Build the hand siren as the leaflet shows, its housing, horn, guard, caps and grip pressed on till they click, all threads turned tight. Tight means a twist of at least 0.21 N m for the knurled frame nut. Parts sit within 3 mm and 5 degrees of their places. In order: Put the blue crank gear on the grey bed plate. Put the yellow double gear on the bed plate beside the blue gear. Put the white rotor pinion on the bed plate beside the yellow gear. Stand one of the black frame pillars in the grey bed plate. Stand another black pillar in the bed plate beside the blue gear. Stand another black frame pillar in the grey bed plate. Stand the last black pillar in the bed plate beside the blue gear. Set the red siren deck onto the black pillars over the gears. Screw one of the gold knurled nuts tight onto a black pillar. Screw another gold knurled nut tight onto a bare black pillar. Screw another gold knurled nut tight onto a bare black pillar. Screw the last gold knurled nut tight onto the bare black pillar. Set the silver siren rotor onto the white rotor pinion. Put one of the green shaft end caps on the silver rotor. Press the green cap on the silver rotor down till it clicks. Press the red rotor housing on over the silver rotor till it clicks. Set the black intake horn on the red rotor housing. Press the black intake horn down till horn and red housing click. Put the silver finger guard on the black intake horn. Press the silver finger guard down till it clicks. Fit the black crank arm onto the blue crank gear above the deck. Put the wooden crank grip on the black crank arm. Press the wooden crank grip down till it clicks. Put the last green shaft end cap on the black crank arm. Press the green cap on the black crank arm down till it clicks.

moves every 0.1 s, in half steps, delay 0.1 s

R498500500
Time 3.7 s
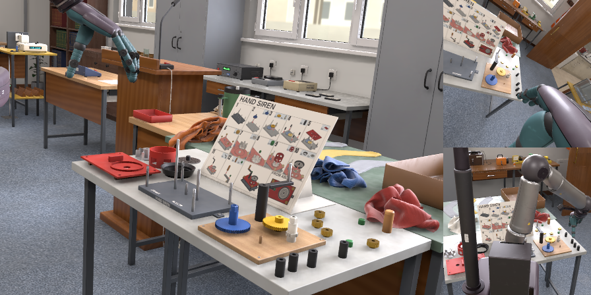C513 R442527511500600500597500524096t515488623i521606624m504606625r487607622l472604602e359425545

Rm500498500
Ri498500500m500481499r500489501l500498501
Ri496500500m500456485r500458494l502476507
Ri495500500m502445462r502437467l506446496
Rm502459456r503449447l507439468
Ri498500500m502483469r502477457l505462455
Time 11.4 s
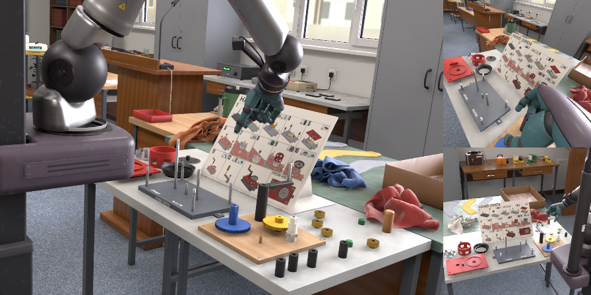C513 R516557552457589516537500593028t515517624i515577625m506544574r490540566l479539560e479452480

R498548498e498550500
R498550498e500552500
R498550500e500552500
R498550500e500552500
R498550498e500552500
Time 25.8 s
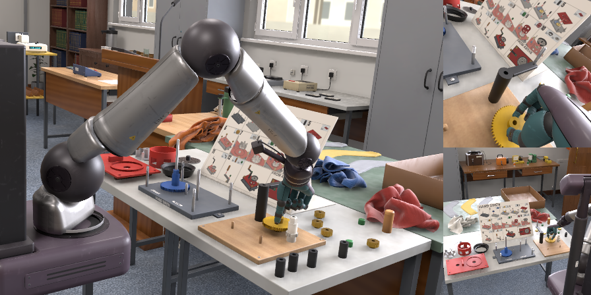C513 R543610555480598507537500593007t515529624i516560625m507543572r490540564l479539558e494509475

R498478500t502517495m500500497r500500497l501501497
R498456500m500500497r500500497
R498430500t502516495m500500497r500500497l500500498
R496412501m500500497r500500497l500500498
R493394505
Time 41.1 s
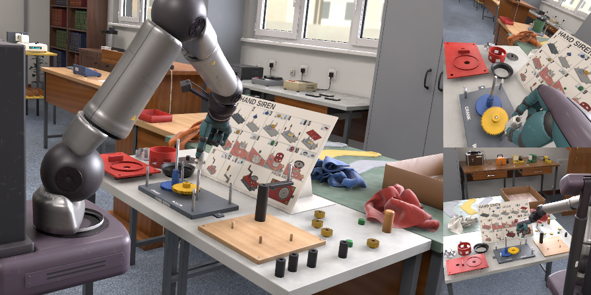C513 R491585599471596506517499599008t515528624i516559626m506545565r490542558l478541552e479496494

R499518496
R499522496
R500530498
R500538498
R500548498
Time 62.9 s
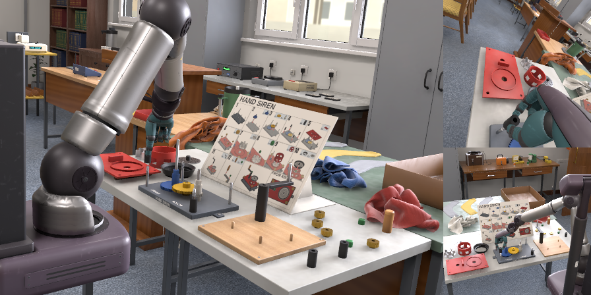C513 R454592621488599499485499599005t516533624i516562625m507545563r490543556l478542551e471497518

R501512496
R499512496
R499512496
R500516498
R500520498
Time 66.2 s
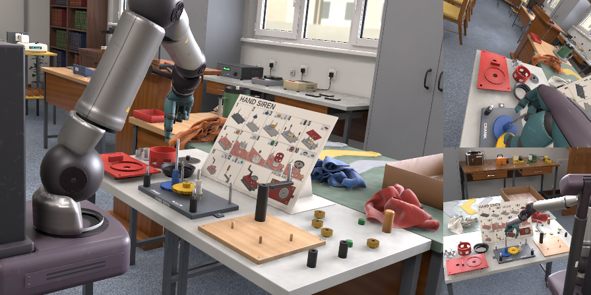C513 R471572603488599501486498599027t515518624i515576626m507544574r490540566l479539560e467490495

R594506401
R594516401499500504500e524510438
R592524402499500504500
R592528402499500504500
R593530404499500504500
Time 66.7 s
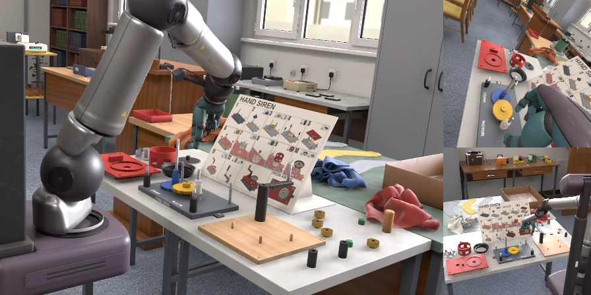C513 R492575582485599500485498599027t515518624i515576626m507544574r490540566l479539560e472492481

R591530404499500504500
R591530404499500504500
R591532404497500504500
R593532404497500504500
R591532406499500504500
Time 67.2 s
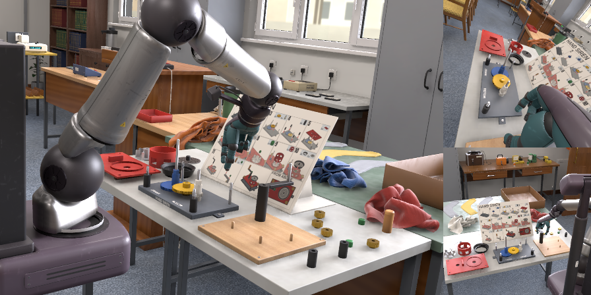C513 R512582561482598499485499599027t515518624i515576626m507544574r490540566l479539560e479498470

R591534404499500504500
R591534404499500504500
R591536406
R589538406499500504500
R587540406
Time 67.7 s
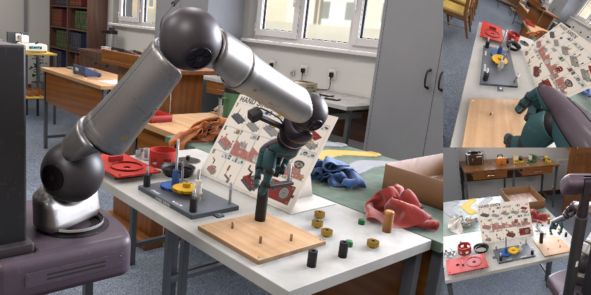C513 R532590540479598498485499599027t515518624i515576626m507544574r490540566l479539560e488507462

R587542406497500504500
R585546411
R580550415497500504500
R571550424
R560544434498498502500
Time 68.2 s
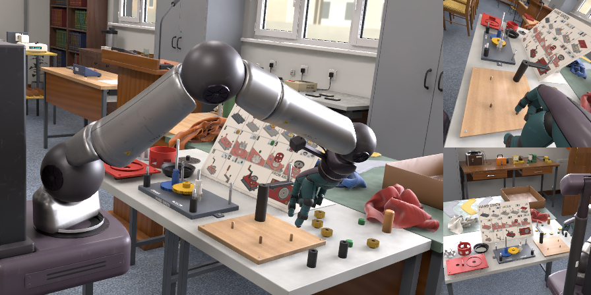C513 R550600521475597497485500599027t515518624i515576626m507544574r490540566l479539560e498520457

R544536452
R530530466
R514518484500500500500
R505508493
hold
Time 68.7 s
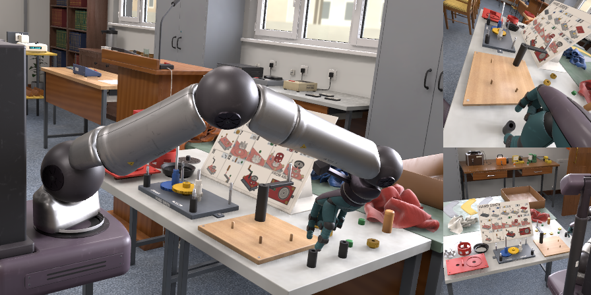C513 R557606514475597497485500599027t515518624i515576626m507544574r490540566l479539560e502526456

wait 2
R496510501t500505500i500494500
R496522502498500500500
R496532502t500505500i500493500
R498530502t500504500i500493500
R498524500500502500500t500504500i500493500
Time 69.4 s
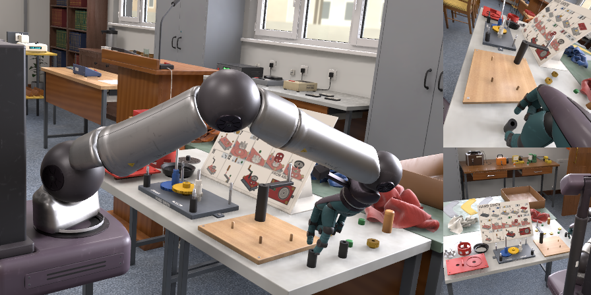C513 R557610514474597496485500599018t515523624i515569626m507544574r490540566l479539560e504528457

R498516500t499504500i500493500
Rt500504500i501493500
R498502500t500505500i501493500
Rt500505500i501493500
Rt500503499i500495498
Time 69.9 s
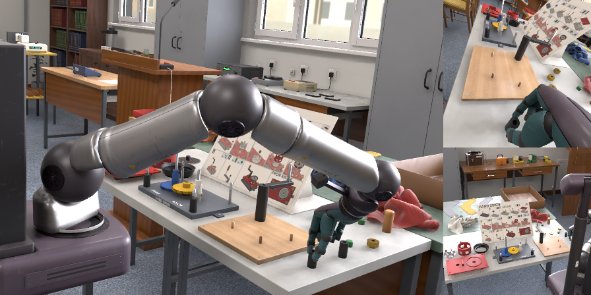C513 R557613514474597496486500599008t515528625i516560627m507544574r490540566l479539560e504529456

Rt500509497i501490496m500500498r500501498l500501499
Rt501515495i502485493m500500497r500500497l501500497
Rt502517495i503485494m500500497l501501497
R496496501t503517495i503485494m500500497r500500497
R489484509m500500497r500500497l501500497
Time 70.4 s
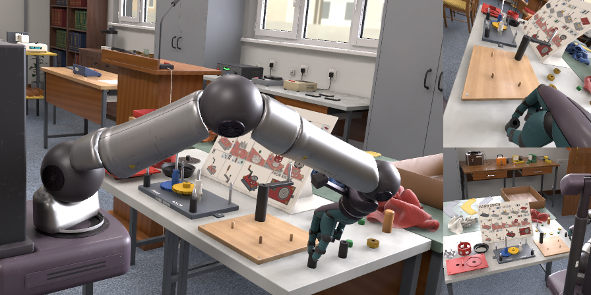C513 R557613514474597496486500599006t514529624i516557625m507544571r490540563l479539557e504529456

R479472523m500500497l500500498
R461462545m500500497r500500497l500500498
R446462563m500500497l500500498
R432460581m500500497r500501497l500501498
R423460592
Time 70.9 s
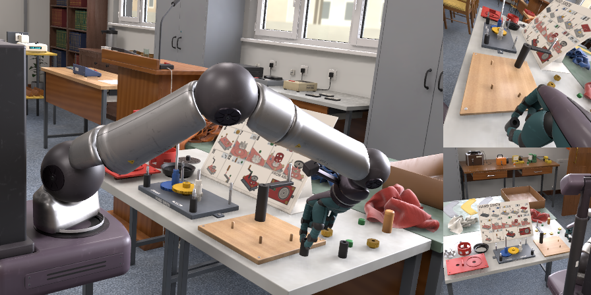C513 R551607522474597496486500599006t514529624i517557625m507544566r491540559l479540553e500522459

R420458601m500500497r499501498l500501498e475456529
R421458607e480460533
R425460610
R429464612t504516496m500501499r500502499l500501499
R434468615
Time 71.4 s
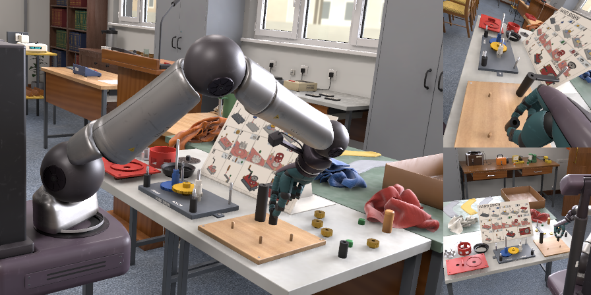C513 R534599545475597496486501599006t514529624i517557625m507544563r490541557l478541551e496513467

R438470619
R443474622
R449476623
R453478623
R455478621
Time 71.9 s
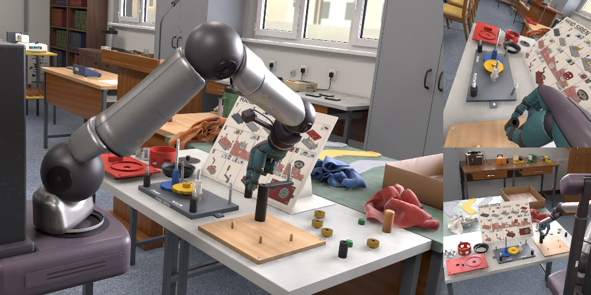C513 R522593571474597495486501599007t516529624i517557625m507545562r490543556l478542551e496510482

R459480610
R466484595
R475492572
R480498551
R489502526
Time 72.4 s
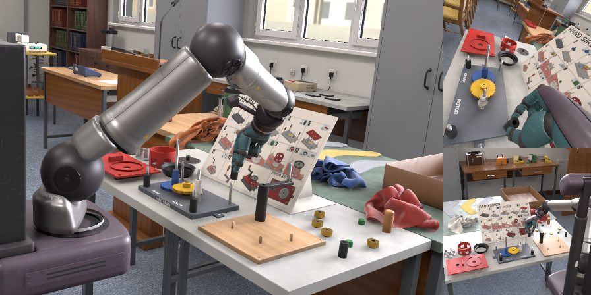C513 R514590593474597495485501599007t516529624i517557625m507545562r490543556l478542551e497511495

R495500511
hold
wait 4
R499498494
hold
Rt504517495
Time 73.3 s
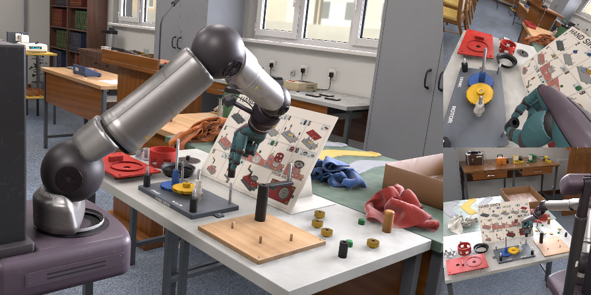C513 R514590595474597496486500599007t516529624i517557625m507545562r490543556l478542551e497511496

hold
hold
R500504500500500498500
R501510504498500496500
R501516504
